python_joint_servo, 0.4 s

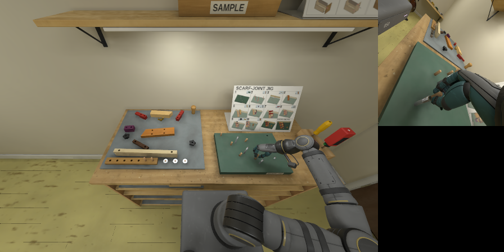R joints 113 89 92 107 -53 75 -70, 348 -215 928, 4 1 -100, 50 86 3, 4, tips 14 30 105, 21 48 106, 6 46 106. Torso joints 573. Base. Head 0 49. Camera 17 158 1543, 66 0 -75, 0 -100 0
arm.servo_j([1.964, 1.547, 1.609, 1.875, -0.921, 1.302, -1.220])
arm.gripper.move(0.004)
arm.move_thumb(0.014, 0.030, 0.105)
arm.move_index(0.021, 0.048, 0.106)
arm.move_middle(0.006, 0.046, 0.106)
torso.move(0.573)
base.move(0.000, 0.000, 0.000)
head.move(0.000, 0.849)

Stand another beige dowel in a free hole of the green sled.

arm.servo_j([1.963, 1.445, 1.671, 1.902, -0.895, 1.303, -1.102])
arm.gripper.move(0.017)
arm.move_thumb(0.013, 0.025, 0.105)
arm.move_index(0.020, 0.054, 0.106)
arm.move_middle(0.006, 0.055, 0.105)
